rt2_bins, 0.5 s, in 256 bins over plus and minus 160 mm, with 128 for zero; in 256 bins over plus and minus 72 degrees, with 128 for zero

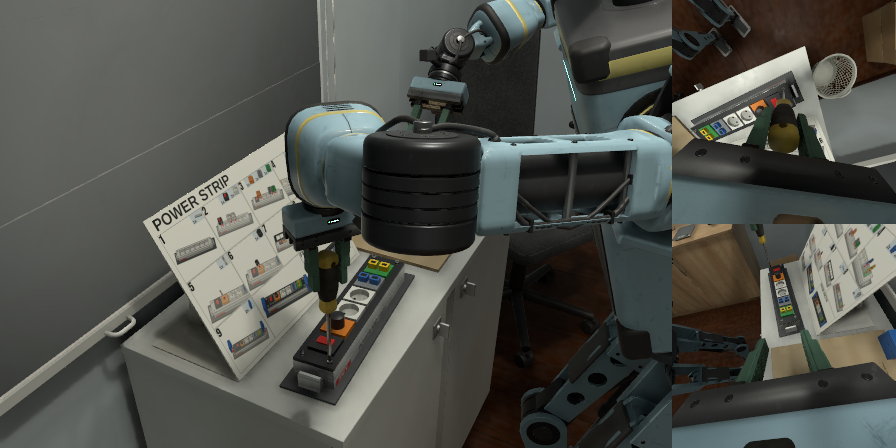R 359 -271 249, 21 76 -62, 96 -27 0, 46. L 452 187 215, 1 1 -100, 78 62 1, 33. Base. Camera 270 922 753, 19 -84 -51, -98 -21 -2

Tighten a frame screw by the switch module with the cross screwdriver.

0 128 128 128 128 128 128 149 128 127 131 127 128 208 255 128 128 128
